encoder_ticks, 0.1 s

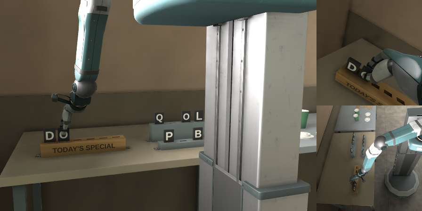R joints 71 89 71 -27 23, 302 -607 889, 29 -12 -95, 2 -99 13, 8, tips 15 34 125, 21 57 125, 4 57 125. Torso joints 935. Base. Camera 293 585 1153, -29 -95 -14, -96 30 0
2852,3061,2851,1744,2308,8,15,34,125,21,57,125,4,57,125,935,0,0,2048

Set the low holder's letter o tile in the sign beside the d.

2852,3046,2868,1742,2308,25,15,24,125,21,69,125,4,70,125,935,0,0,2048
